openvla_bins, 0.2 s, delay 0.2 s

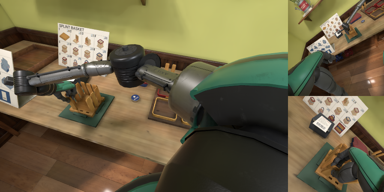R -364 13 583, -3 67 74, 19 -73 66, 3, tips 14 37 124, 24 55 125, 6 54 126, -10 43 56, -22 42 51. L -564 152 -65, -5 69 73, -9 72 -69, 96, tips 15 12 123, 21 -106 124, 4 -106 125, -13 -107 122, -28 -104 102. Base. Head -44 45. Camera 567, 4 -68 -73

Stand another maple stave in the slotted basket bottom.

128 128 128 128 128 128 17 128 125 129 129 130 128 128 130 128 128 128 128 128 128 128 128 128 128 128 128 128 255 128 128 128 128 128 128 128 128 128 128 128 128 128 128 128 128 128 128 128 128
